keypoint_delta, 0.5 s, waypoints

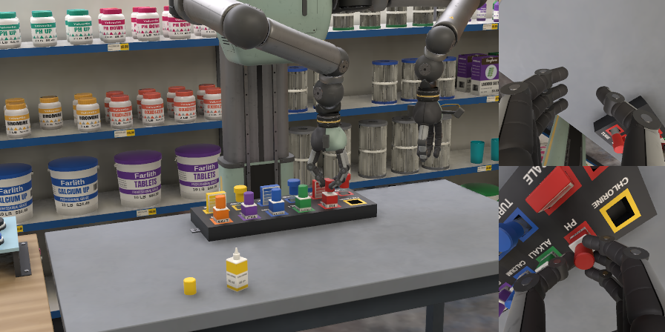R 193 506 1766, 0 100 0, 97 -1 -24, 19, tips 0 -16 145, 23 10 145, 0 20 147, -23 10 145. L 472 468 1889, 0 100 -1, -43 -1 -90, 36, tips 0 28 145, 23 -26 147, 0 -26 147, -23 -25 147. Base. Camera 608, -1 25 97, 100 3 0

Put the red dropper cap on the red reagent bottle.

R500501500500500513501500489t500497500i500502500m500504500r500502500 L500500500502500504498500495t500500500i500500500m500500500r500500500 B500500500
